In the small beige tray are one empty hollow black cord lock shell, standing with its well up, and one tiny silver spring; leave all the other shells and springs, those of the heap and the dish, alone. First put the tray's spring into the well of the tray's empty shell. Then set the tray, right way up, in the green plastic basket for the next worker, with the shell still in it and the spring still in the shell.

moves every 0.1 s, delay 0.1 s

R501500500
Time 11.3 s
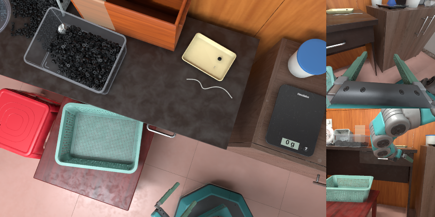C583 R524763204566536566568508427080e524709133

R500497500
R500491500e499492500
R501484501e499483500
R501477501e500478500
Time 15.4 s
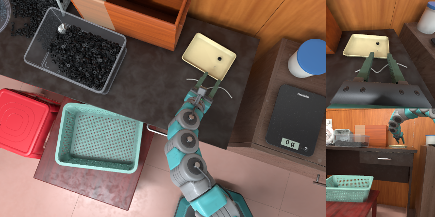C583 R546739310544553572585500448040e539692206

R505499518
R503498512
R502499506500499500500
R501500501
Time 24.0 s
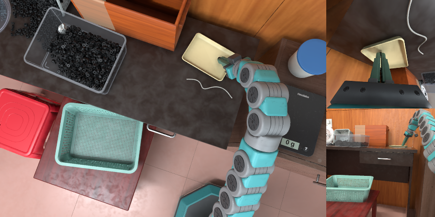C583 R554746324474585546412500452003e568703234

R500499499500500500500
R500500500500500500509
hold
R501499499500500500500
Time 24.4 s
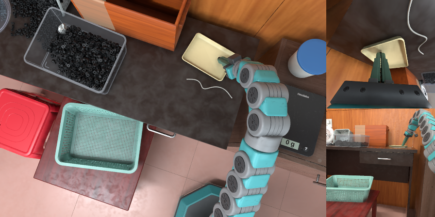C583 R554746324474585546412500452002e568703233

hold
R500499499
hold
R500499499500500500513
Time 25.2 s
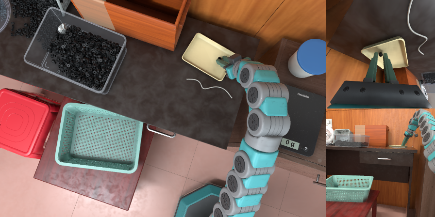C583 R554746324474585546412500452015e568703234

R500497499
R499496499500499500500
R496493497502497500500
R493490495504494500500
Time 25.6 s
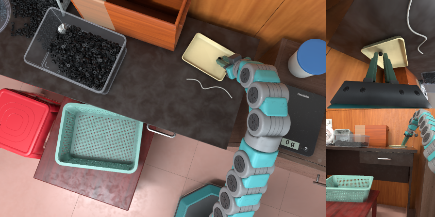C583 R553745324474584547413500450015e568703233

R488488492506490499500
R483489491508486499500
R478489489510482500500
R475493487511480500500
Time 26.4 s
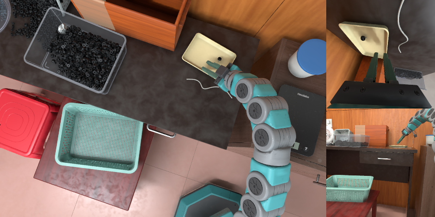C583 R537740316453572551443519420015e576696219

R493502496504494500500
R497500498503497500500
hold
R500499498500499500500
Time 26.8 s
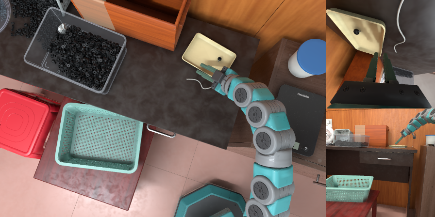C583 R534741315448569551449523417015e578697218

hold
hold
R501499500502500499513
R502499500505499497500
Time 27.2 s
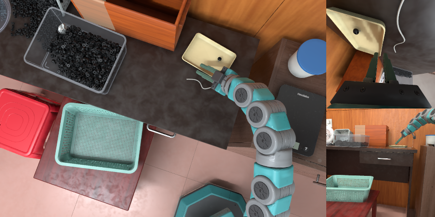C583 R534741315448569551450524417015e578696218

R503498500508497494500
R505497502511496491500
R507496503515495488500
R508496503519495484500
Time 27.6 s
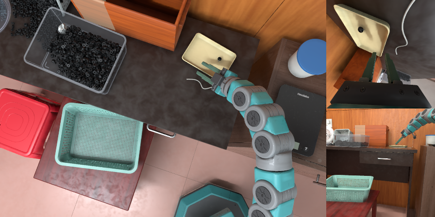C583 R536740316454566559459544420028e579694214

R509496503520494480500
R510495502520494477500
R510496503519495475500
R510496502517496473500
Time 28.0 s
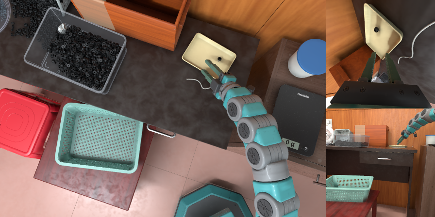C583 R539739317467560573482572433028e576691206

R509496502515497472500
R509496503514497471500
R509498503512498470500
R509499502509499470500
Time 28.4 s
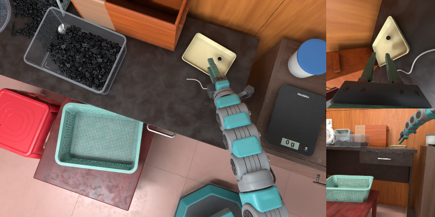C583 R543738318487552584520585451028e563688200

R508500502507500469500
R508502502505500468500
R507503502503501468500
R507503502501502468500
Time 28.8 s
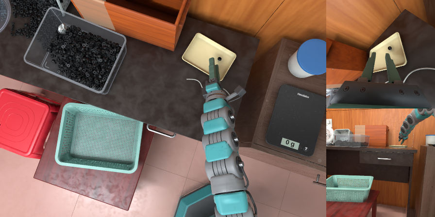C583 R547739320510545589558570458028e542692198

R506504503499502468500
R507504503497503469500
R507504502495504471500
R504504502494503474500
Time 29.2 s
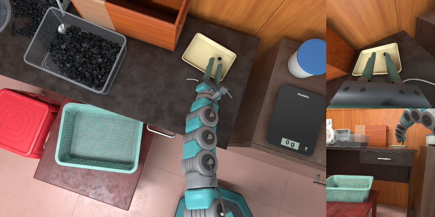C583 R550741321535536586584529454028e527701201

R504505501495503479500
R505505501495503483500
R503502501496502488500
R503501500498502493500
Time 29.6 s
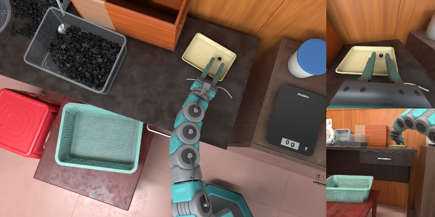C583 R551743322547532582586502449028e522707205

hold
R500499500
hold
hold
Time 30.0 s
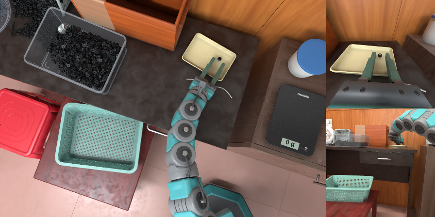C583 R551743322549531582586500449028e521708205

hold
hold
R502499500
R502500501
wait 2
R501499499
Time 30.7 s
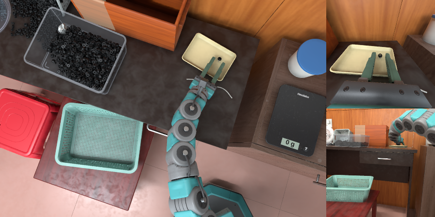C583 R551744322549531582586500449028e521708205

hold
R501500500500500500486
hold
R502502501
R503505502
R503506503
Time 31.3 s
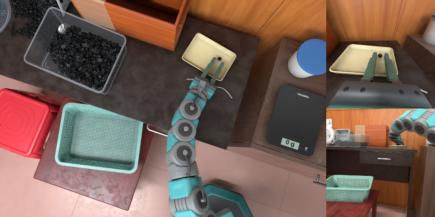C583 R552744323549531582586500449014e521709206

R502505502
R502504502
hold
R502501501
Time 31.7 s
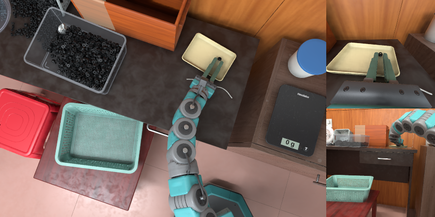C583 R552747324549531582586500449014e521710207

R502501500
hold
hold
hold
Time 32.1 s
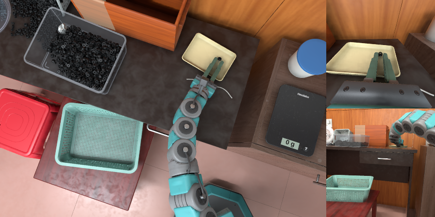C583 R552747324549531582586500449014e521710207

hold
R500500500
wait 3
R501499500500500500497
R501499500500500500496
hold
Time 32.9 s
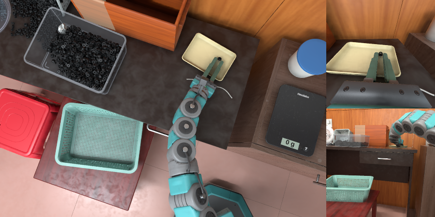C583 R552747324549531582586500449013e521711208

R501500499500500500497
hold
R501499500500500500497
R501499500
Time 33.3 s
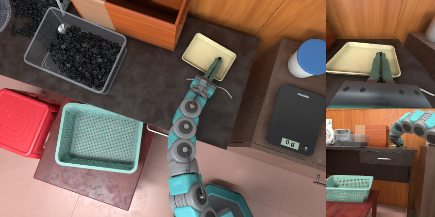C583 R552748324549531582586500449003e521711208

R501499499
R500499498500500500504
R499499497499500501500
R499498497497500502500
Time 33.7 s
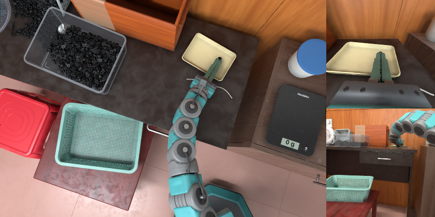C583 R552748324549531581586500449002e521710207

R499498496495500503500
R498499496493500505500
R498500495491500506500
R499500495491500505500
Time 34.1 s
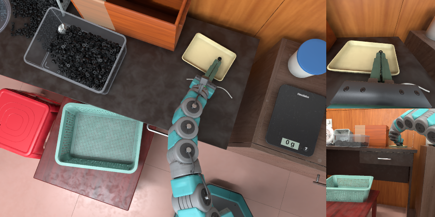C583 R551747322547541578586500449002e526703208

R499501496492500504500
R499501497494500504500
R500499497496500503500
R500499498
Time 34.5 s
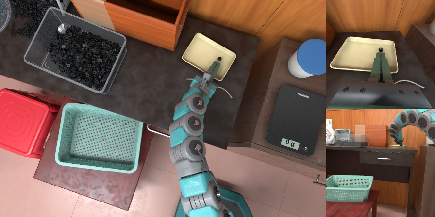C583 R550748321544552573586500449003e530699210

R500499499499500500500
hold
R501499500
hold
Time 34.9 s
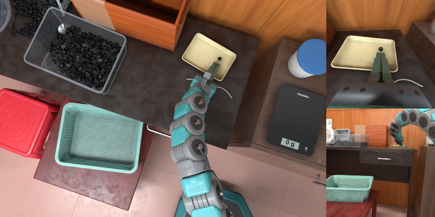C583 R550748320544553572586499449003e530699210

R501499500500500500510
hold
hold
R501499499
hold
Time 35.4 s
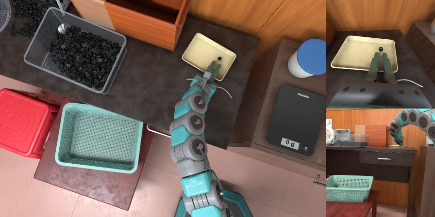C583 R550748320544553572586499449013e531699210

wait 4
R501499500
R501499501
hold
hold
hold
R501499500500500500497
hold
hold
hold
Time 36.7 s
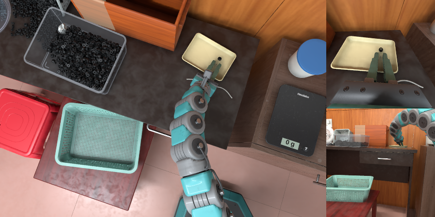C583 R550748321544553572586499449013e531699211

hold
R501500499500500501497
hold
hold
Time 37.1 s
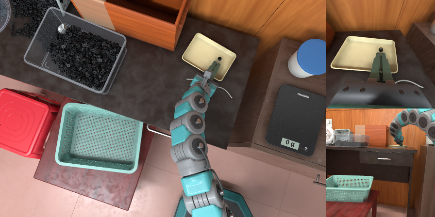C583 R550748321543554572586500449003e531699211

R501498500
R501497500
R501496500501501502500
R501494500503503505500
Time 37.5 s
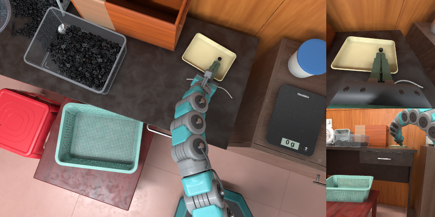C583 R550747321543554572586501448003e531698211

R502492500504506509500
R502490500505509514500
R503490500507512519500
R503489501508515522500
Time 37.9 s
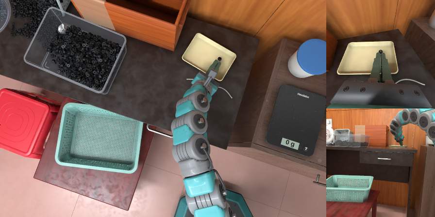C583 R551744321542556571578518440003e533696211

R502490501509517525500
R502492501510519526500
R504494501509520526500
R503495502509520526500
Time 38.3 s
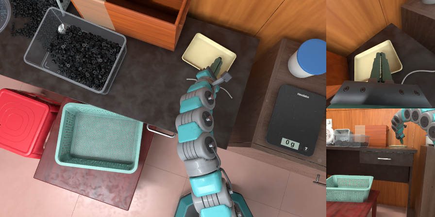C583 R552740322539562569547551428003e537694214

R502497502508521526500
R502499500508521525500
R502499501508522525500
R502497501508522525500
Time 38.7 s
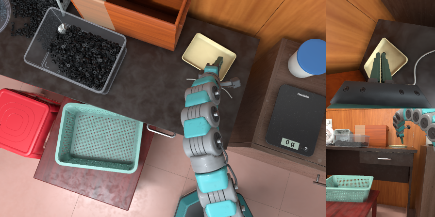C583 R552739322534568565493571430003e540694217

R502499501507523525500
R502500500506523524500
R502499501507524524500
R502501501506525524500
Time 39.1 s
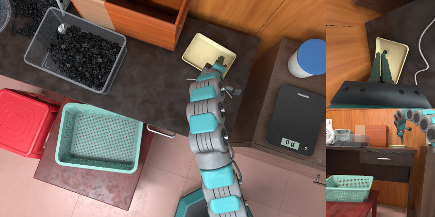C583 R553739323531573561451567445003e543694221

R501502501505525523500
R500500502505525522500
R501500501505525522500
R501501501505526522500
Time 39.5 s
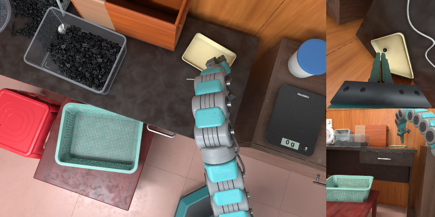C583 R553740324527578556415547476003e545696226

R501502501505526521500
R500504501504526520500
R500503501503525518500
R500503501502522516500
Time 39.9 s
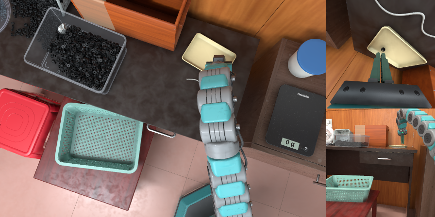C583 R553741325523582552403518514003e547699231

R501505499502517512500
R500504500502512508500
R499502499501508505500
R500502500
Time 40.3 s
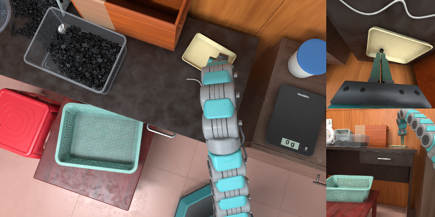C583 R553743325521585549407502537003e547701233

R500501499500501501500
hold
hold
hold
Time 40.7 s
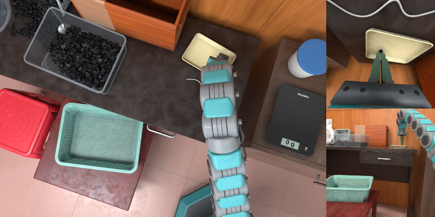C583 R553744325521585548408500539003e547701233

hold
R500500499
R500501498
R500501498
R500501499
R500502499
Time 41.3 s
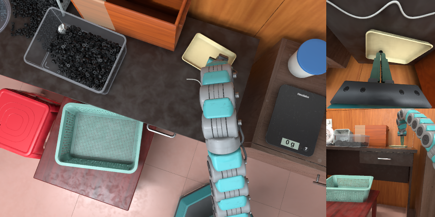C583 R553745324521585548408500539003e547700232

R500502499
hold
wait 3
R501500499
R501501499
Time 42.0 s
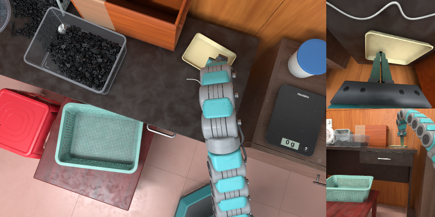C583 R552745324521585548408500539003e547700232

R500501499
R500500499
R500500499
hold
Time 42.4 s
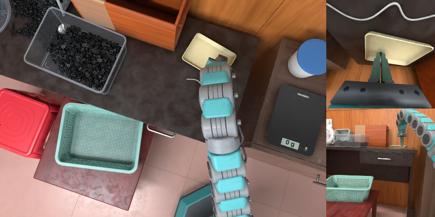C583 R552746324521585548408500539003e547700231

hold
hold
hold
R501499499500500500512
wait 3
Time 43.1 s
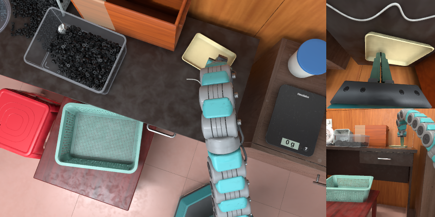C583 R553746324521585548408500539006e547700231

hold
hold
hold
R500497500
